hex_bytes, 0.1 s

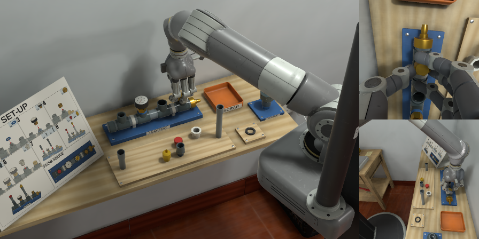R -16 1311 1528, -1 100 -1, 43 0 -90, 19, tips 0 -17 174, 30 0 171, 0 26 179, -30 2 173. Base. Camera 1395, -1 68 73, 100 1 0

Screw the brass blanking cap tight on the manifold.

7FA7EF8007FB8027F2F83800800800800800800800800800800800800800800800
